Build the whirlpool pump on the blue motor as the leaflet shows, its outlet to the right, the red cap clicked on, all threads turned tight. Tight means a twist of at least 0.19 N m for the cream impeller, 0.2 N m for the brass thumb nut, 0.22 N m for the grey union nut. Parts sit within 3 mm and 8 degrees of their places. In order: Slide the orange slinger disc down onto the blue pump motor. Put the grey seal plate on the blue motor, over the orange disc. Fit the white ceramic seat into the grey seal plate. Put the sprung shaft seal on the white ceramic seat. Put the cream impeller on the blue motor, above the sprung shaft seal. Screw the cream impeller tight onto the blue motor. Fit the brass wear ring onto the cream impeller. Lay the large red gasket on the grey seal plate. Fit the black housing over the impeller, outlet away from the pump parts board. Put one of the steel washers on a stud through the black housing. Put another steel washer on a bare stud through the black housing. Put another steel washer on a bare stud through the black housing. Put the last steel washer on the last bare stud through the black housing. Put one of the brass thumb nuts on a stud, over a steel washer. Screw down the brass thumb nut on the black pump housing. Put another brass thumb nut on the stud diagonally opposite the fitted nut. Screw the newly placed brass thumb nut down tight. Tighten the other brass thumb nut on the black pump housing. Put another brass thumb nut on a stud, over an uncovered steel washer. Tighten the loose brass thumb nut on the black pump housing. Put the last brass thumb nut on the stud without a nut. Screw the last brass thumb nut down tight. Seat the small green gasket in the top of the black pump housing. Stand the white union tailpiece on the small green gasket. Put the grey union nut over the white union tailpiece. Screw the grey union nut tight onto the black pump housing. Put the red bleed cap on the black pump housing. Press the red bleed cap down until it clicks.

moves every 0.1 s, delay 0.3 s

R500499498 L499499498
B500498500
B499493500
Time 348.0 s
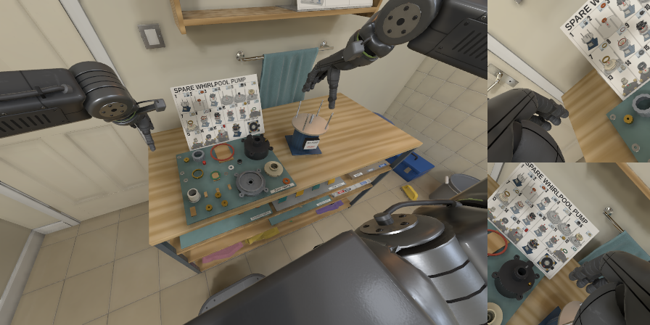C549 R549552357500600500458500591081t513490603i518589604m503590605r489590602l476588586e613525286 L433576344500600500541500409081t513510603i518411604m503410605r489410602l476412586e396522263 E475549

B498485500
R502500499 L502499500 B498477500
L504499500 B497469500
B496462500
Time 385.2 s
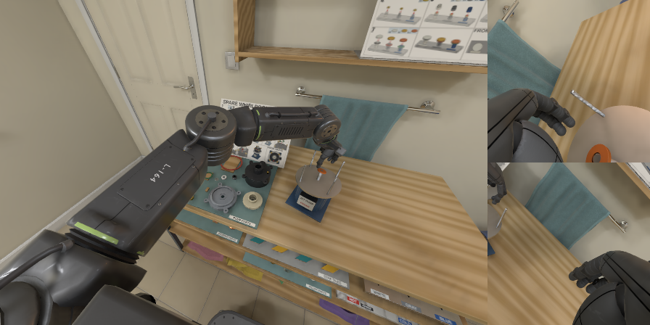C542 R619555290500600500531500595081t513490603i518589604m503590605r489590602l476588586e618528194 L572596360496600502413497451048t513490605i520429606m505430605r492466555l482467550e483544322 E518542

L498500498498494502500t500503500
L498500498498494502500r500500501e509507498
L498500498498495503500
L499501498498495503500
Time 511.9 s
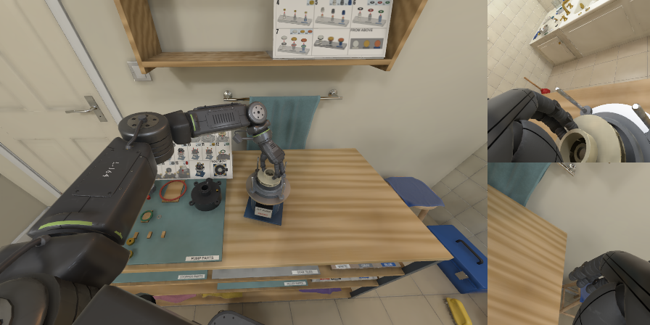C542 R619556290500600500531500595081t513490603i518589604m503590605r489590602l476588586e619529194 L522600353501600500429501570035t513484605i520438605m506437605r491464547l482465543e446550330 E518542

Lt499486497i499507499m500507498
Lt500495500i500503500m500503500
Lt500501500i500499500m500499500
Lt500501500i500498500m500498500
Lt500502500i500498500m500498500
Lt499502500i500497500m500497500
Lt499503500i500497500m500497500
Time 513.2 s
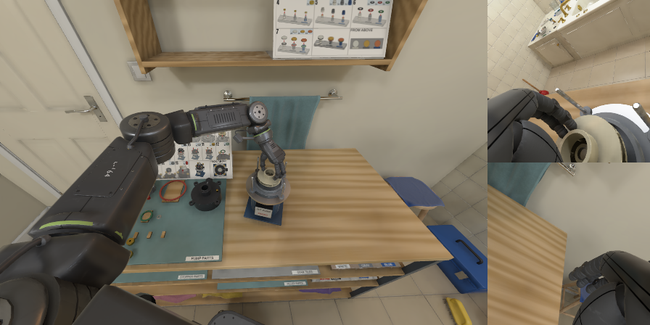C542 R619556290500600500531500595081t513490603i518589604m503590605r489590602l476588586e619529194 L523600352501600500429500571043t513489605i520433605m506433605r491464548l482466544e447550330 E518542

L498499500500454500500r500500502l501501503e464486495
L498499499500440500500t500499500
L498498499500431500500r500500502
L499499498500428499500l500500501e481443485
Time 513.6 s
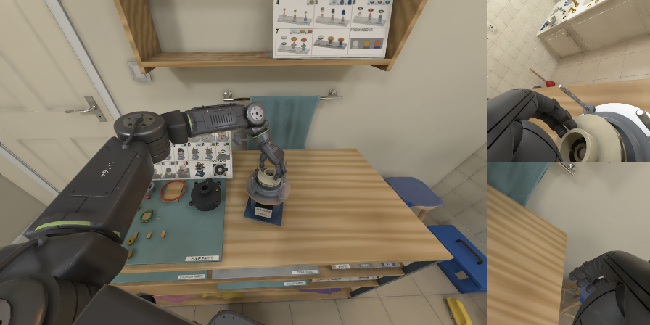C542 R619556290500600500531500595081t513490603i518589604m503590605r489590602l476588586e618529194 L522600352500600500420500560044t513489605i520433605m505433605r491466553l482467548e444550330 E518542

L500499498500432497500
L499499498501438497500e515434483
L498499497500443498500e516461490
L498499498500439498500e516483497
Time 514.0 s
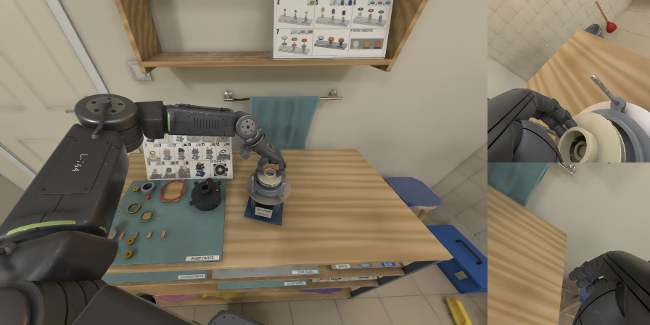C542 R619556290500600500531500595081t513490603i518589604m503590605r489590602l476588586e619529194 L523600353497600500400497493043t513488605i520433605m505433605r491466555l482467550e434540327 E518542

L499499499501433498500i500499500
L500499501502426498500m500501500
L500499502502423499500e553494502
L501499501502422500500e565490497
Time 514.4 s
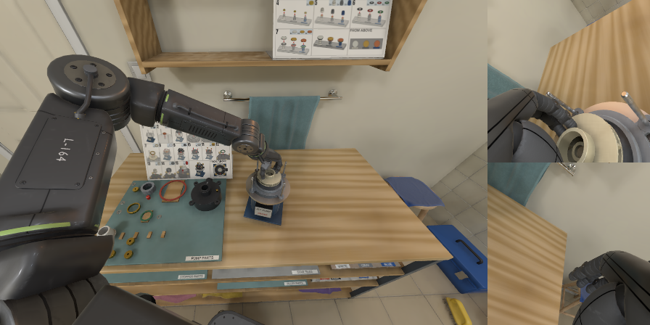C542 R619556290500600500531500595081t513490603i518589604m503590605r489590602l476588586e619529195 L522601352498600499424498435043t513488605i520433605m505432605r491466555l482467550e437524323 E518542

L500498500502425501500e572485490
L500498498502443501500
L499498498502465501500m500500501
hold
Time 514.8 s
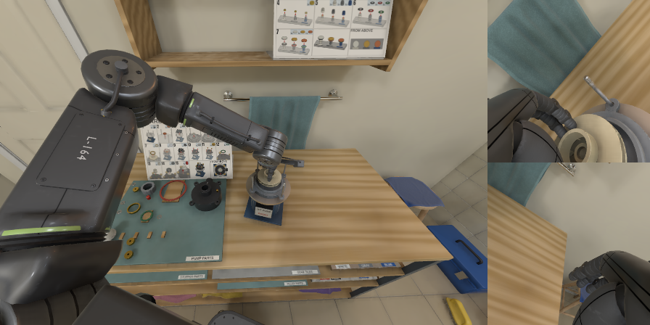C542 R619556290500600500531500595081t513490603i518589604m503590605r489590602l476588586e619529194 L522601353500600499493499400043t513488605i520433605m505433605r491466555l482467550e450523324 E518542

hold
Lm500500499
hold
Lt500498499i500502500m500503499
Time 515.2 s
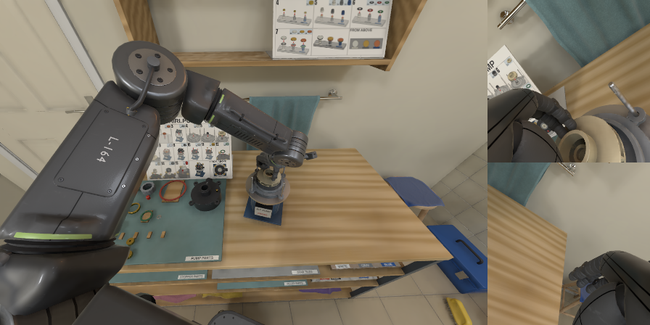C542 R619556290500600500531500595081t513490603i518589604m503590605r489590602l476588586e618529194 L522600353500600501532501405043t513488605i520433605m505433606r491466555l482467550e463520321 E518542

Lt500495500i500505500m500505500
hold
Lt500499500i500502500m500501500
Lt500487497i499505499m500505498r500500499l500500499
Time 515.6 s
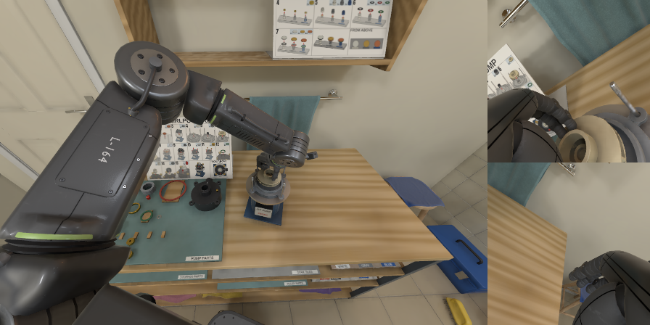C542 R619556290500600500531500595081t513490603i518589604m503590605r489590602l476588586e619529194 L522600353500600501533501406041t513487604i520433605m505434605r491466555l482467550e464520321 E518542

Lt502472492i499512498m500512496r500500497l501500498
L499500499500501500500t504462484i498518495m499518493
L498499499500510500500t504464486m499516494l501499498e494497499
L498499500500522500500t504466487i498518495m499517494r500500498l501500498
L498499500499539500500t503471490i498516496m500516495r500500498
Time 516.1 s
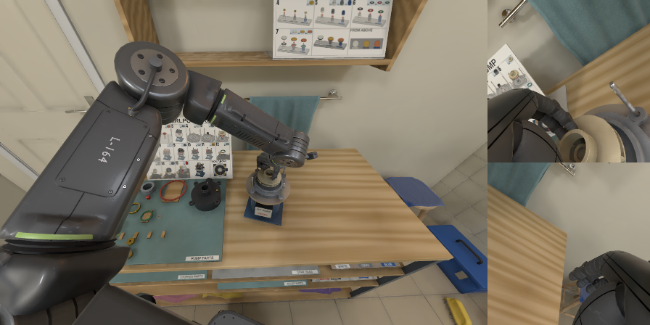C542 R619556290500600500531500595081t513490603i518589604m503590605r489590602l476588586e619529194 L522600353500600501533501406034t513484604i520437605m505437604r491466554l482467549e464520321 E518542

L498499500499552500500t501475493i499512498m501512497r500500498l500500498e452508508
L498499500500562500500t500481495i499509498m501508498r500500498l500500498
L498500499500566499500t499487497i499506499m501506499r500500498e439522508
L498500499500568499500t498490498i499504499m501504499r500499498l500499498
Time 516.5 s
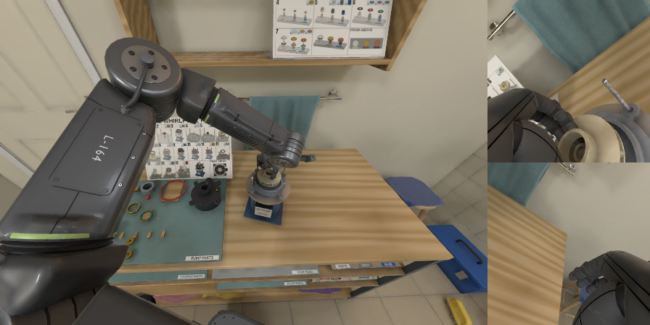C542 R619556290500600500531500595081t513490603i518589604m503590605r489590602l476588586e618529194 L522600353499600500516500401032t514483604i520438605m504439604r491466552l483467547e460519322 E518542

L498500499500568499500t498493499i499503500m501503500r500499498
L498499499500566499500
L499499500500564498500t499489498i500507499m500507499r500499499l500499500e473533506
L499499500500564498500t500482496i499511498m500510497
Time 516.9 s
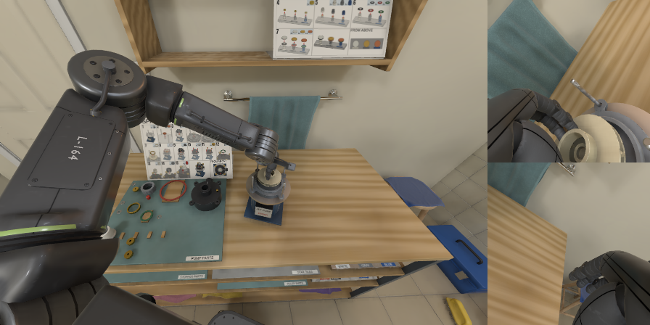C542 R619556290500600500531500595081t513490603i518589604m503590605r489590602l476588586e619529194 L523600352499600499452499412034t514484604i520437605m505438605r492466549l482467544e443524324 E518542

L499500501500565497500t500481496m500511497r500499499l500499500
L499500500499567497500
L499500500499568498500t500482496m500509498l500500499e521548512
L499500499498569498500t499484496i499509498m500508498
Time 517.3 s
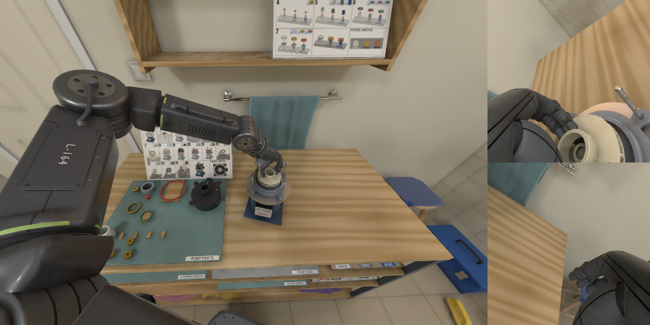C542 R619556290500600500531500595081t513490603i518589604m503590605r489590602l476588586e619529194 L522600352498600500407498463034t513484604i520437605m505437605r492465548l482465544e433532325 E518542

L499500499498569498500t499486497i499508499m501507499e550523509
L499499498498555498500t498487497i499507499m501507498
L499499498498535498500t498488497
L499499498499517499500m500507498
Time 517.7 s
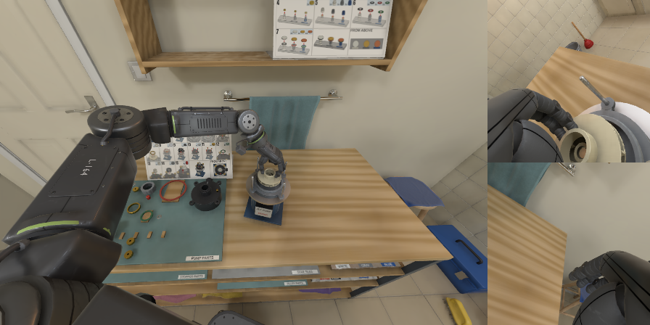C542 R619556290500600500531500595081t513490603i518589604m503590605r489590602l476588586e619529194 L522600353498600501405498531033t514483605i520437605m505438605r492464547l482465543e437547329 E518542

hold
Lt499485497i499507499m500507498
Lt499482496i499509498m500509498
Lt500484497i499508499m500508498
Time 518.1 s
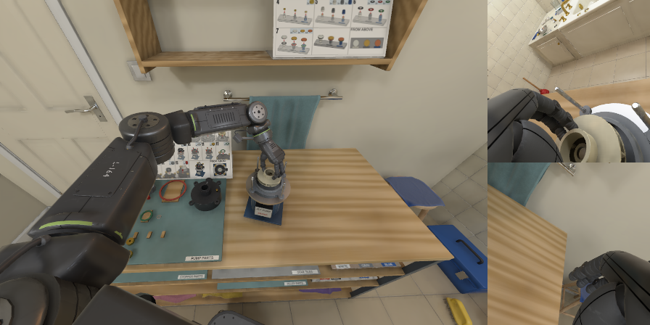C542 R619556290500600500531500595081t513490603i518589604m503590605r489590602l476588586e618529194 L522600352500600500430501571034t513484604i520438605m505438605r492464547l482465543e447550330 E518542

Lt500493499i500504499m500504499
Lt500501500i500499500m500499500
Lt500501500i500498500
Lt500501500i500498500m500498500
Lt500502500i500497500m500497500
Lt500503500i500497500m500497500
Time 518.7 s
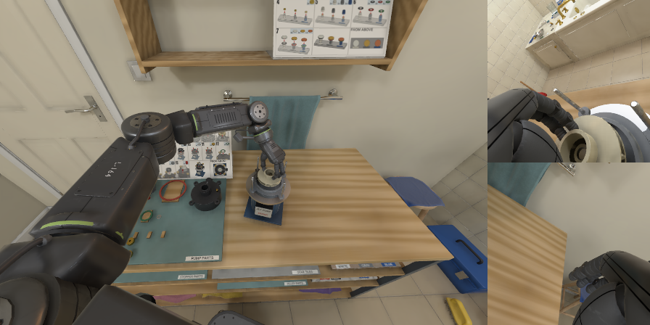C542 R619556290500600500531500595081t513490603i518589604m503590605r489590602l476588586e619529194 L522600352500600500431500572037t513486605i520437605m505437605r492464547l482465543e448550330 E518542

hold
Lr500500501l500500501
L499500499500490500500m500499500r500503503l500501503
L499500499500477500500r500502505l501502504
L498500500501458500500r500501503l501501505e465488496
L498499500501443500500r500500502l500500503
L498499499501433499500r500500502l500500502e459465489
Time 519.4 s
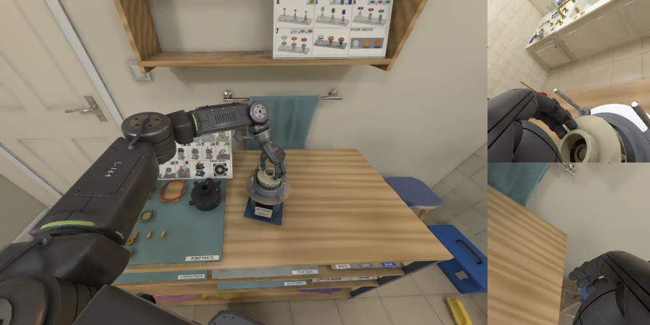C542 R619556290500600500531500595081t513490603i518589604m503590605r489590602l476588586e619529194 L523600352500600500430500571043t513489605i520433605m505433605r492465548l481466544e447550330 E518542

L499499498500430498500l500500501
L499499498500432497500r500500502l500500501e491440485
L499499498500437497500r500500502e505441485
L499499497500442498500i499499500e511458490
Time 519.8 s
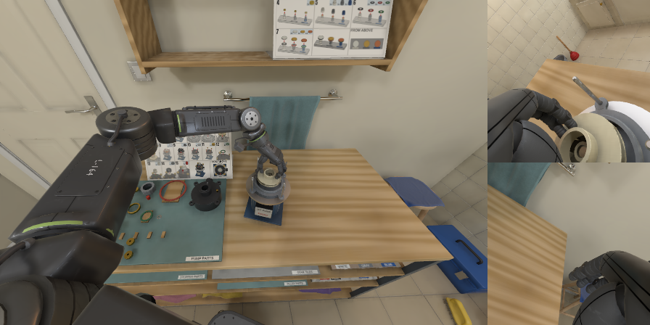C542 R619556290500600500531500595081t513490603i518589604m503590605r489590602l476588586e619529194 L523601353498600501404498528044t513489605i520433605m505433605r492466552l482467548e437545328 E518542

L499499498500440498500l501500501
L499499499500434498500r500500501
L499499501502427498500
L500499502502424499500e548495503
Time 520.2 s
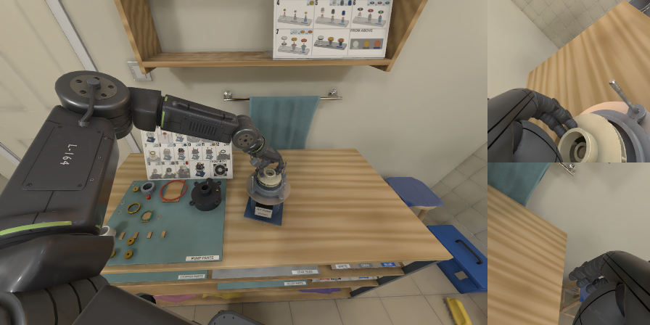C542 R619556290500600500531500595081t513490603i518589604m503590605r489590602l476588586e619529194 L522601353498600500408499460044t513489605i520433605m505433605r492466555l482467549e435528324 E518542

L500499501502422499500e561491499
L500499500502423500500e571485492
L499498499502438501500
hold
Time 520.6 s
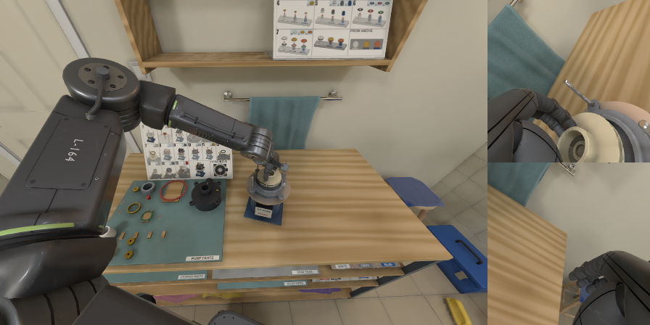C542 R619556290500600500531500595081t513490603i518589604m503590605r489590602l476588586e619529194 L522601352500600499457499410044t513489605i520433605m505433605r492466555l482467550e443525324 E518542

L498498498501481501500e521496495
L498499499
hold
hold
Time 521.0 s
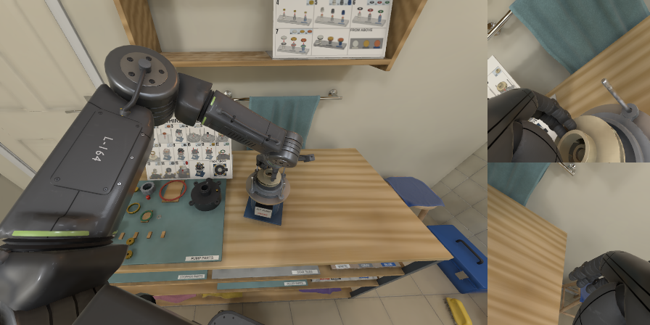C542 R619556290500600500531500595081t513490603i518589604m503590605r489590602l476588586e618529194 L522600353500600500524500403044t513489605i520433605m505433605r492466555l482467550e460521322 E518542

Lt500499500i500501500m500501500
Lt500495500i500505500m500505500
hold
Lt500495500i500505500m500505500
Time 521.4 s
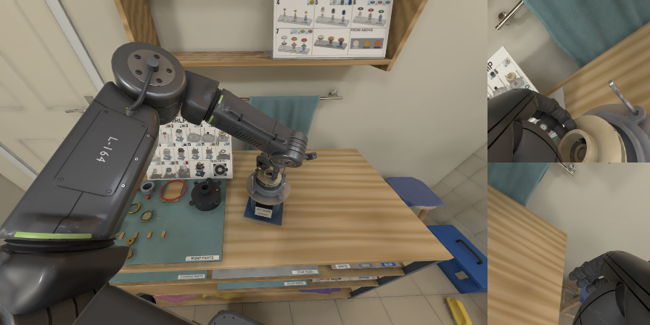C542 R619556290500600500531500595081t513490603i518589604m503590605r489590602l476588586e619529194 L522600353500600500530500405044t513489605i520433605m505433605r492466555l482467550e463521322 E518542

Lt500495499
Lt501480495i499509498m500509497r500500498l500500499
Lt503466488i499516496m500516494l500500498
L498499499500508500500t503466487i498517495m500516493r500500497
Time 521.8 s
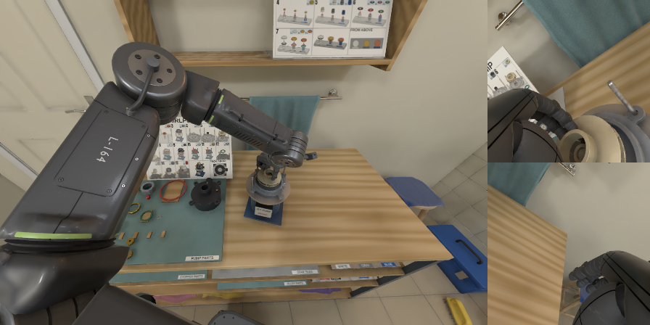C542 R619556290500600500531500595081t513490603i518589604m503590605r489590602l476588586e619529194 L522600353500600500530500405036t513485604i520437605m505437605r492466555l482467550e463521322 E518542

L498499500500520500500t503468489m500517495l500500498
L498499500500538500500t502472491i498515497m500514496r500500498l501500498
L499499500500555500500t501476494i499512498m500512497r500500498
L498499499500567500500t500482496i499508499m500509498r500500498l500500498e441513507
L499500499500574499500t500487497i499506499m500506498r500500498l500500498
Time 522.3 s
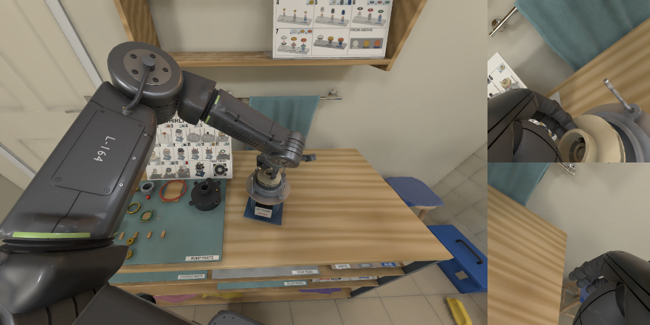C542 R619556290500600500531500595081t513490603i518589604m503590605r489590602l476588586e618529194 L522600353500600500520500402032t514483604i520439605m505438605r492466553l482467548e461520322 E518542

L498500499500574499500t499490498i499504499m500504499r500500498e442526505
L498500499500571499500t499493499i500503499m500503499r500500498l500500498
L498500499500567499500t499494499r500499499l500499499
L499499500500563498500t499491498i500506499m500506498
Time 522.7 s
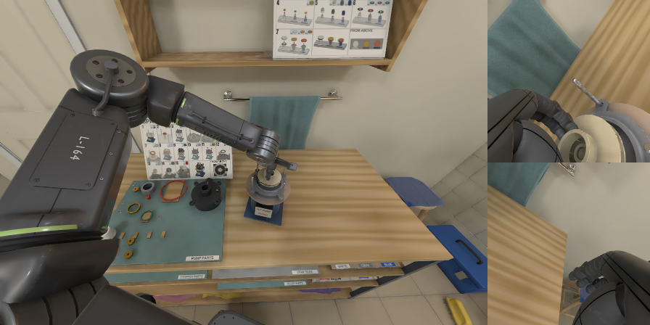C542 R619556290500600500531500595081t513490603i518589604m503590605r489590602l476588586e619529194 L523601352499600499454499411033t514484604i520438605m505438605r492467550l482467545e446523324 E518542

L499499500500561498500t500485497i499509499m500510498
L499499500500564497500t501479495i499512498m500513497r499499499e496551511
L498499500499569497500t502476494i498512498m500512497l500499499
L499499500499574497500t501478494
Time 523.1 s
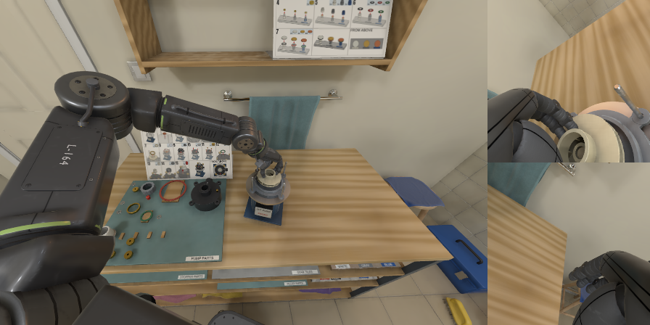C542 R619556290500600500531500595081t513490603i518589604m503590605r489590602l476588586e619529194 L522601352497600500407498462034t513484604i520437605m505437605r492466549l482466544e434530325 E518542

L499499499498576498500t500482495i499510498m500510497r500499499e547536511
L499499498498562497500t498486497i499508499m500508498
L499499498498540498500t497489498i499507499m500507498r500499499
L499499498t497490498i499506499m501506498
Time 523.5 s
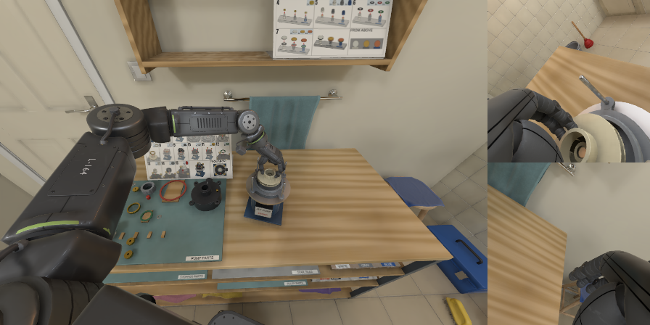C542 R619556290500600500531500595081t513490603i518589604m503590605r489590602l476588586e619529194 L522600353498600501405498532033t515483604i520437605m505438605r491465548l482465543e435545328 E518542

Lt497491499m501505499
Lt498492499
Li499505499
Lt500492499i500504500m500504499
